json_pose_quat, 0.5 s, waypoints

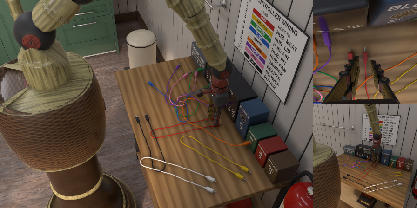R 647 -130 52, 0 0 -100, -10 -99 0, 28. Base. Camera 160 -952 1088, 19 68 -71, 96 -29 -3
{"arm": {"position": [0.647, -0.130, 0.052], "rotation": [0.000, -0.999, 0.051, 0.000], "gripper": 0.028}, "base": [0.000, 0.000, 0.000]}

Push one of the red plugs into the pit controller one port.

{"arm": {"position": [0.646, -0.131, 0.027], "rotation": [-0.001, -0.998, 0.055, 0.000]}}
